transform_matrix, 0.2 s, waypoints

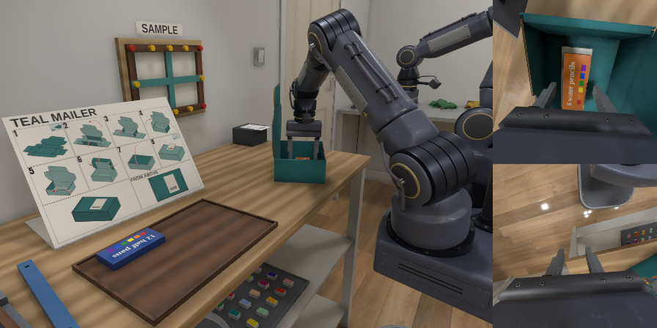R 302 -299 141, 0 0 -100, 0 100 0, 40. L 507 -28 54, 0 1 -100, 82 57 0, 71. Base. Camera -101 828 380, 68 -66 -32, -70 -71 -2
right matrix: -1.000 0.004 0.002 0.302 0.004 1.000 -0.003 -0.299 -0.002 -0.003 -1.000 0.141; gripper: 0.040
left matrix: -0.575 0.818 0.001 0.507 0.818 0.575 0.006 -0.028 0.004 0.004 -1.000 0.054; gripper: 0.071
base: 0.000 0.000 0.000

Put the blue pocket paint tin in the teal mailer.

right matrix: -1.000 0.004 0.003 0.302 0.004 1.000 -0.004 -0.299 -0.003 -0.004 -1.000 0.141
left matrix: -0.575 0.818 0.003 0.500 0.818 0.575 0.004 -0.021 0.002 0.005 -1.000 0.104
